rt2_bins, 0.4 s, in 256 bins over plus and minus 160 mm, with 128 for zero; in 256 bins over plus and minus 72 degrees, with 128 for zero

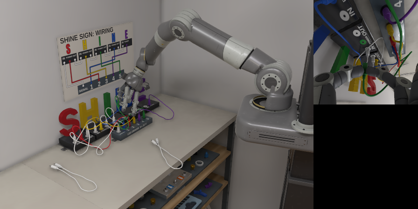R 777 -182 126, 42 37 -83, -68 73 -3, 4, tips 0 -17 159, 30 123 158, 0 11 161, -30 124 157. Base. Camera 57 1248 804, 31 -86 -40, -94 -34 -1

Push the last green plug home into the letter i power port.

0 132 122 91 128 128 128 255 128 128 128 128 128 128 128 128 128 128 128 128 128 128 128
